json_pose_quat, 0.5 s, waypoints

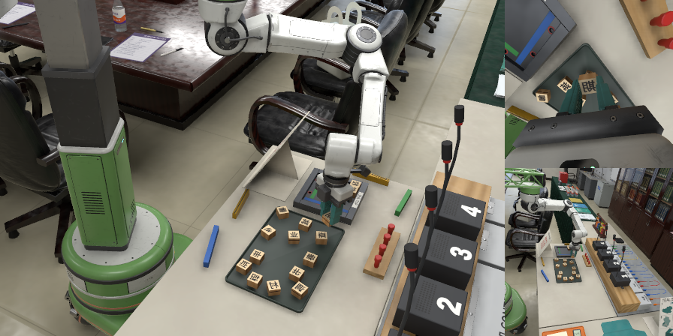R 634 -270 93, 0 0 -100, 58 -82 0, 29. Base. Camera 429 -1313 1042, -1 80 -61, 100 3 3
{"arm": {"position": [0.634, -0.270, 0.093], "rotation": [0.000, 0.953, 0.303, 0.002], "gripper": 0.029}, "base": [0.000, 0.000, 0.000]}

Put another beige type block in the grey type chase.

{"arm": {"position": [0.695, -0.147, 0.092], "rotation": [0.000, 0.994, -0.105, -0.002], "gripper": 0.019}}
